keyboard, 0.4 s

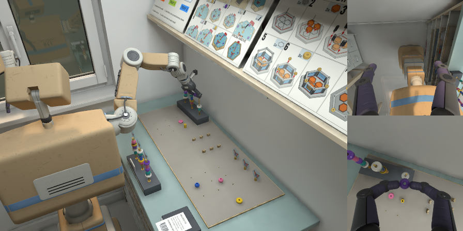R 85 813 1402, 39 86 34, 65 0 -76, 18, tips 0 -19 130, 0 16 131. L -733 681 1148, 0 100 0, 91 0 42, 126, tips 0 75 146, 0 -74 147. Base. Camera 1001, -3 56 83, 100 5 0

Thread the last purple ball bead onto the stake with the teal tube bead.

R> d14 f2 w8 x3 thumb 0 -1 0 index 0 1 1
